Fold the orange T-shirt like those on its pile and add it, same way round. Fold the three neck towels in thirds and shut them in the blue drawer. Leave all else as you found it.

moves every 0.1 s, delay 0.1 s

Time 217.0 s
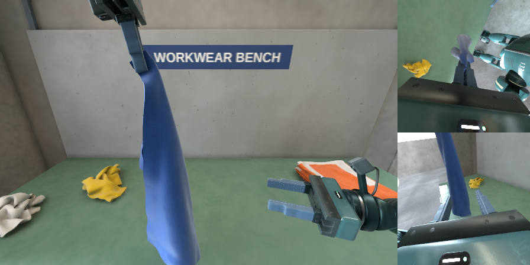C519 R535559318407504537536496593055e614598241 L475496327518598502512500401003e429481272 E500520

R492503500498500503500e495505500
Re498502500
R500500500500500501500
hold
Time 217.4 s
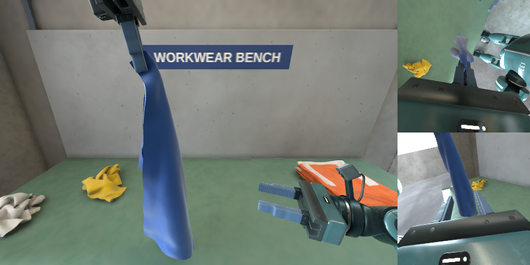C519 R532561318407501536536500593050e613599241 L475497327518598502512500401003e429481272 E500520

hold
hold
hold
hold
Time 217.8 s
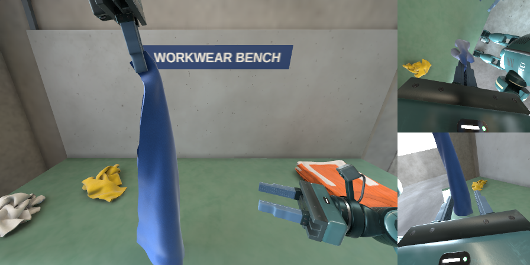C519 R532561318407500536536500593050e612600241 L475497327518598502512500401003e429481272 E500520

hold
hold
hold
hold
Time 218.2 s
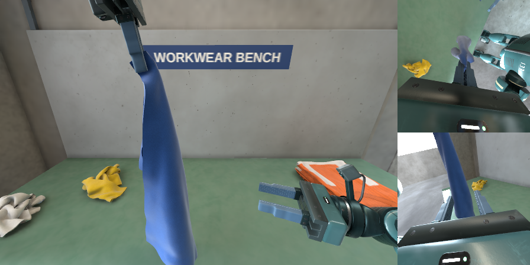C519 R532561318407500536536500593050e612600241 L475497327518598502512500401003e429481272 E500520

hold
hold
hold
hold
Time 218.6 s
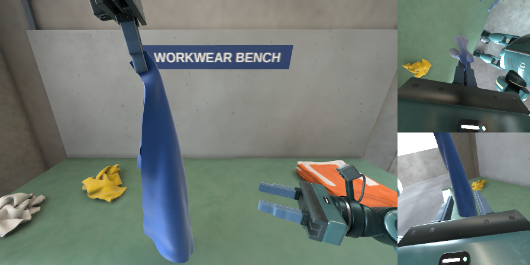C519 R532561318407500536536500593050e612600241 L475497327518598502512500401003e429481272 E500520

hold
hold
hold
hold
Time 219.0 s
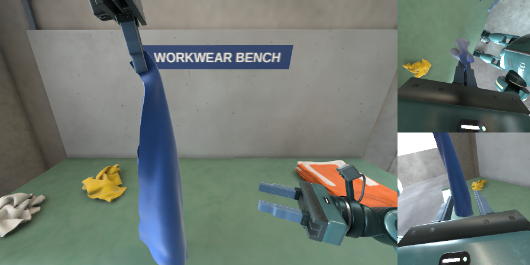C519 R532561318407500536536500593050e612600241 L475497327518598502512500401003e429481272 E500520

hold
hold
hold
hold
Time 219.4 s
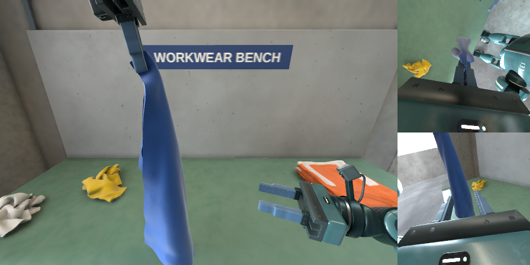C519 R532561318407500536536500593050e612600241 L475497327518598502512500401003e429481272 E500520

hold
hold
hold
hold
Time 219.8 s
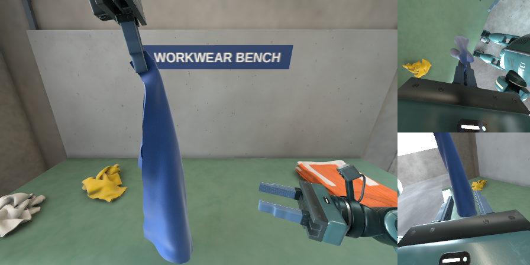C519 R532561318407500536536500593050e612600241 L475497327518598502512500401003e429481272 E500520

hold
hold
hold
hold
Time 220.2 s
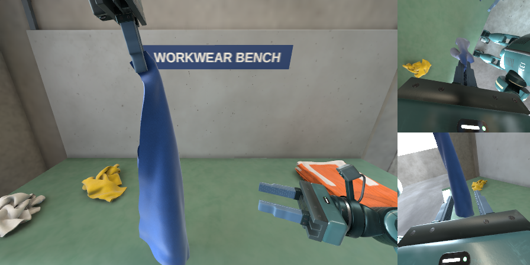C519 R532561318407500536536500593050e612600241 L475497327518598502512500401003e429481272 E500520

hold
hold
hold
hold
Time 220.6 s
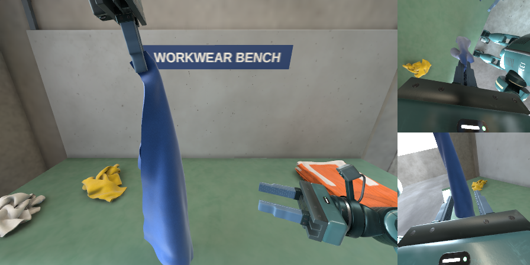C519 R532561318407500536536500593050e612600241 L475497327518598502512500401003e429481272 E500520

hold
hold
hold
hold
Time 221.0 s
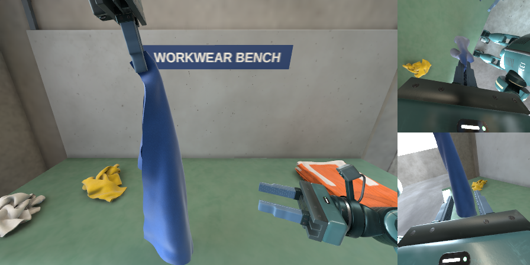C519 R532561318407500536536500593050e612600241 L475497327518598502512500401003e429481272 E500520

hold
hold
hold
hold
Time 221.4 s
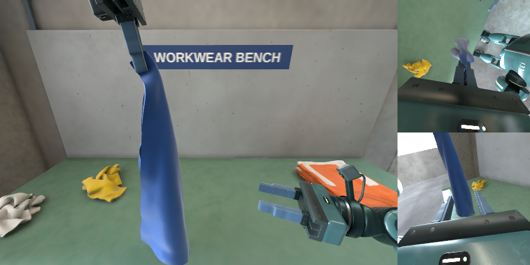C519 R532561318407500536536500593050e612600241 L475497327518598502512500401003e429481272 E500520

hold
hold
hold
hold
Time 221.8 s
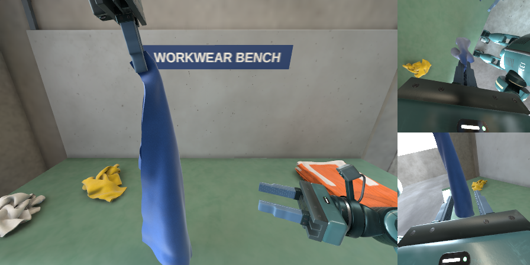C519 R532561318407500536536500593050e612600241 L475497327518598502512500401003e429481272 E500520

hold
hold
hold
hold
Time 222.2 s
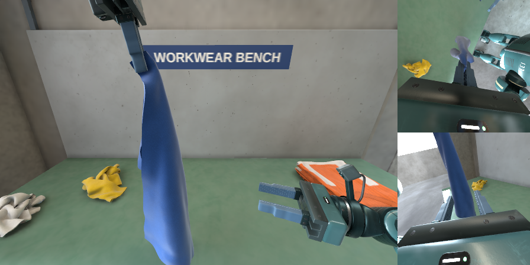C519 R532561318407500536536500593050e612600241 L475497327518598502512500401003e429481272 E500520

hold
hold
hold
hold
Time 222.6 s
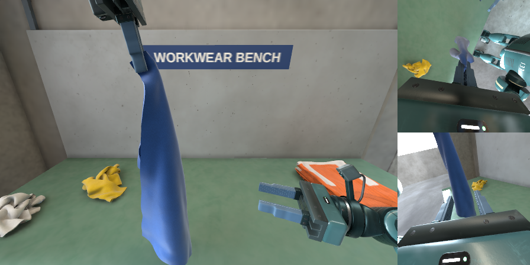C519 R532561318407500536536500593050e612600241 L475497327518598502512500401003e429481272 E500520

hold
hold
hold
hold
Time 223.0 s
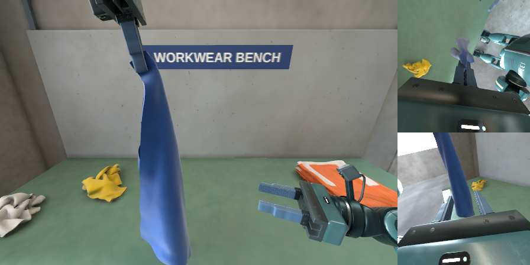C519 R532561318407500536536500593050e612600241 L475497327518598502512500401003e429481272 E500520

hold
hold
hold
hold
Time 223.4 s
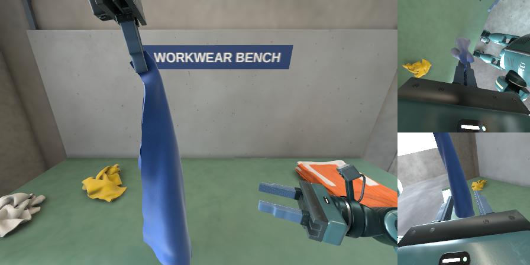C519 R532561318407500536536500593050e612600241 L475497327518598502512500401003e429481272 E500520

hold
hold
hold
hold
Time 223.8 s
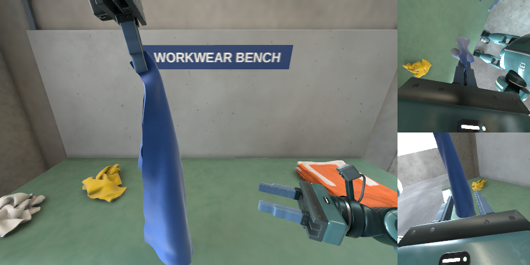C519 R532561318407500536536500593050e612600241 L475497327518598502512500401003e429481272 E500520

hold
hold
hold
hold
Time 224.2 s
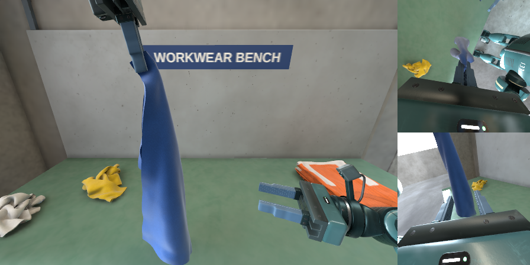C519 R532561318407500536536500593050e612600241 L475497327518598502512500401003e429481272 E500520

hold
hold
hold
hold
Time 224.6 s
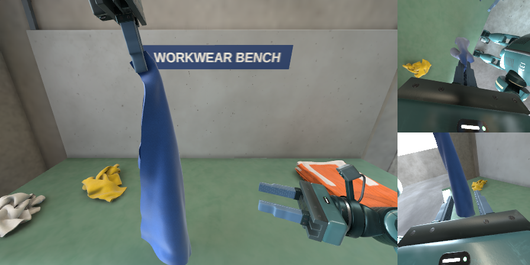C519 R532561318407500536536500593050e612600241 L475497327518598502512500401003e429481272 E500520

hold
hold
hold
hold
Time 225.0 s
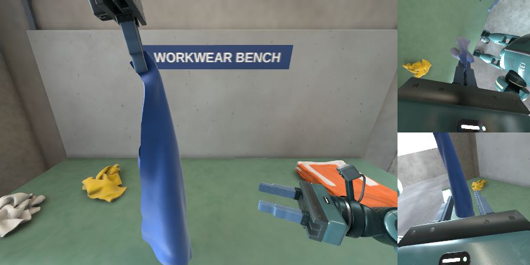C519 R532561318407500536536500593050e612600241 L475497327518598502512500401003e429481272 E500520

hold
hold
hold
hold
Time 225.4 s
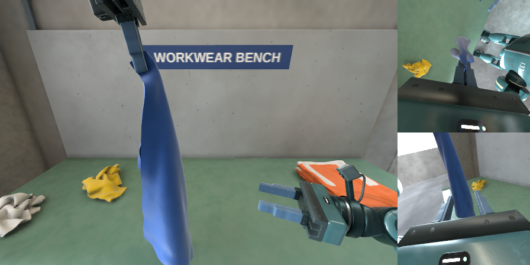C519 R532561318407500536536500593050e612600241 L475497327518598502512500401003e429481272 E500520

hold
hold
hold
hold
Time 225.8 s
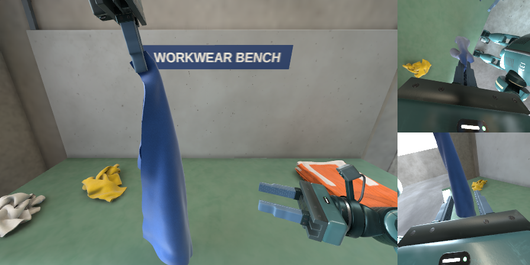C519 R532561318407500536536500593050e612600241 L475497327518598502512500401003e429481272 E500520

hold
hold
hold
hold
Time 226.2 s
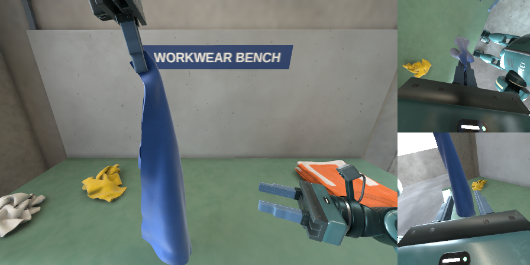C519 R532561318407500536536500593050e612600241 L475497327518598502512500401003e429481272 E500520

hold
hold
hold
hold
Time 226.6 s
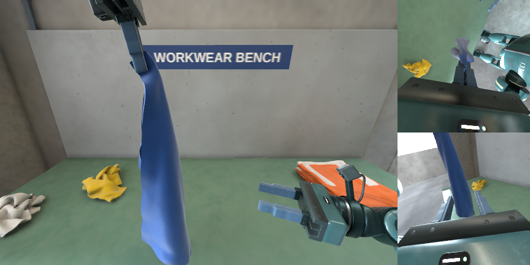C519 R532561318407500536536500593050e612600241 L475497327518598502512500401003e429481272 E500520

hold
hold
hold
hold
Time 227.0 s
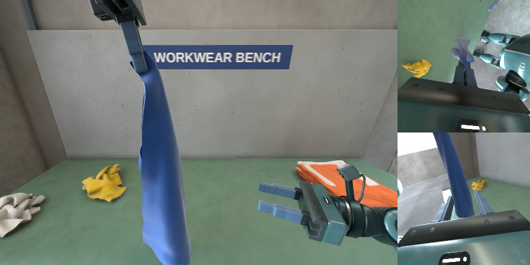C519 R532561318407500536536500593050e612600241 L475497327518598502512500401003e429481272 E500520

hold
hold
hold
hold
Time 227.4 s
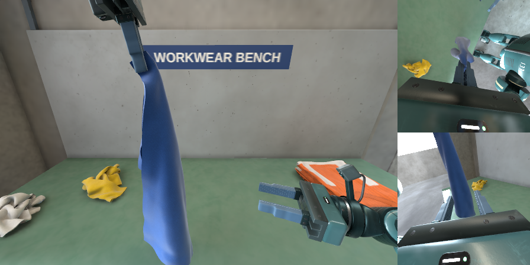C519 R532561318407500536536500593050e612600241 L475497327518598502512500401003e429481272 E500520

hold
hold
hold
hold
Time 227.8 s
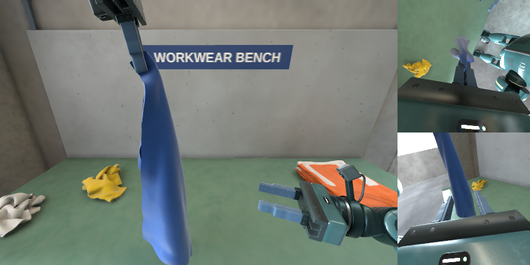C519 R532561318407500536536500593050e612600241 L475497327518598502512500401003e429481272 E500520

hold
hold
hold
hold
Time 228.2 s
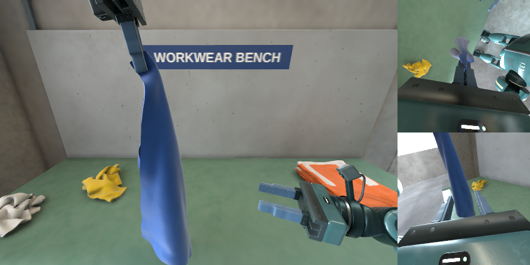C519 R532561318407500536536500593050e612600241 L475497327518598502512500401003e429481272 E500520

hold
hold
hold
hold
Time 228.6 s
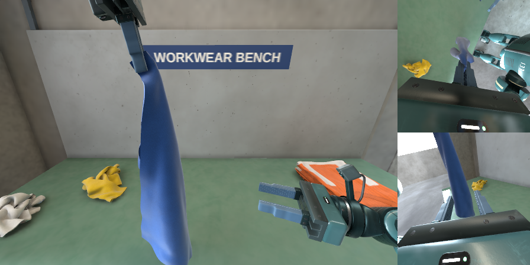C519 R532561318407500536536500593050e612600241 L475497327518598502512500401003e429481272 E500520

hold
hold
hold
hold
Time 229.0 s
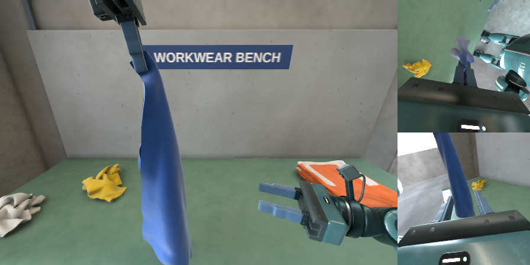C519 R532561318407500536536500593050e612600241 L475497327518598502512500401003e429481272 E500520

hold
hold
hold
hold
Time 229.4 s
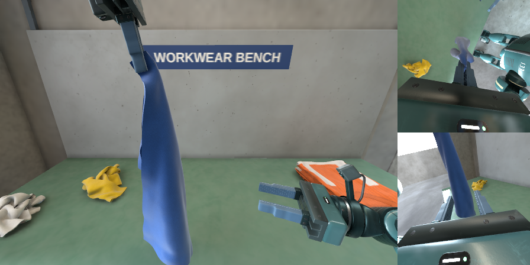C519 R532561318407500536536500593050e612600241 L475497327518598502512500401003e429481272 E500520

hold
hold
hold
hold
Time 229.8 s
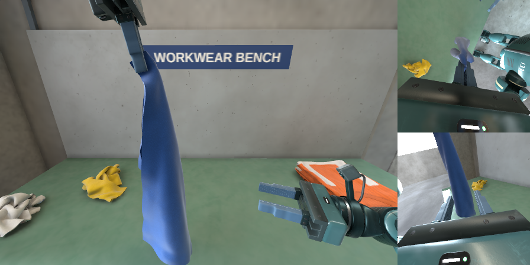C519 R532561318407500536536500593050e612600241 L475497327518598502512500401003e429481272 E500520

hold
hold
hold
hold
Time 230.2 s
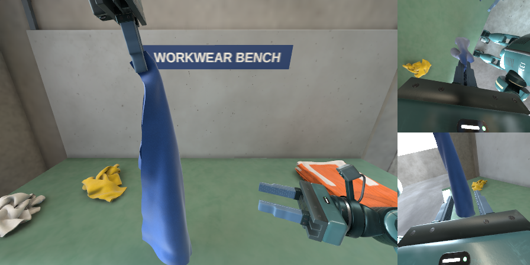C519 R532561318407500536536500593050e612600241 L475497327518598502512500401003e429481272 E500520

hold
hold
hold
hold
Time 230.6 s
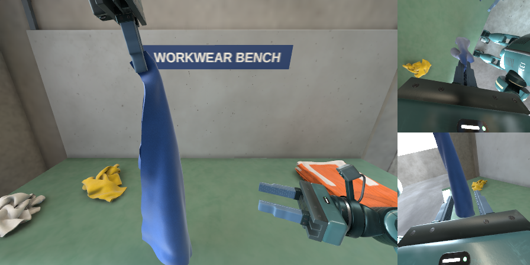C519 R532561318407500536536500593050e612600241 L475497327518598502512500401003e429481272 E500520

hold
hold
hold
hold
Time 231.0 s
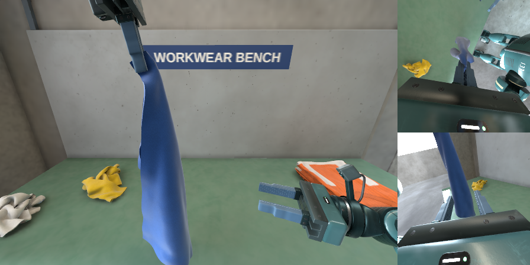C519 R532561318407500536536500593050e612600241 L475497327518598502512500401003e429481272 E500520

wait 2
L500500501499499498500
L500500501499498496500
L500499502499496494500
L501499502499494492500
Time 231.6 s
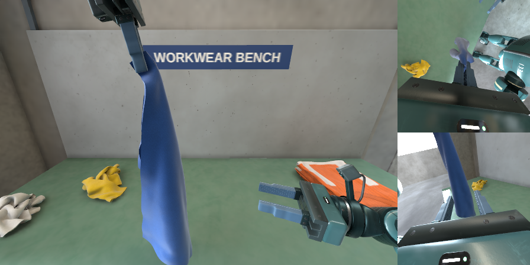C519 R532561318407500536536500593050e612600241 L475497327521598502514499401003e428481272 E500520

L502499503498492490500
L502499503498492488500
L501499503498491487500
L501499503498490487500
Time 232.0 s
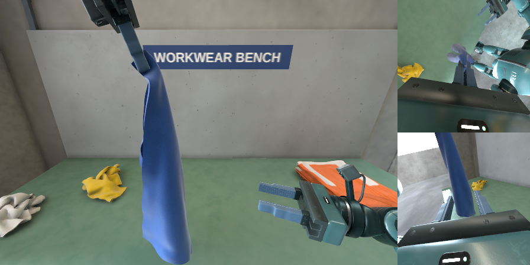C519 R532561318407500536536500593050e612600241 L476496329536593502525493403003e421483272 E500520

L502499504498490487500
L502499504498491487500
L502499503498491487500
L501498503498491487500
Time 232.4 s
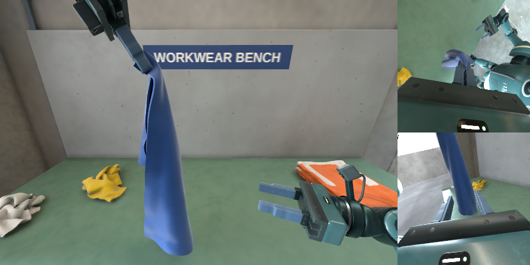C519 R532561318407500536536500593050e612600241 L476496330551586505535485408003e414485270 E500520

L501498503497491486500
L502499504497492486500
L502499504497494485500
L502498504498495485500
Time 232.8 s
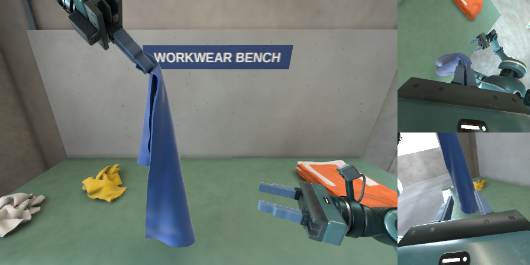C519 R532561318407500536536500593050e612600241 L477495332567574509542473413003e406488268 E500520

L501498504498496485500
L502499504497496485500
L502499504497495484500
L502498503498495484500
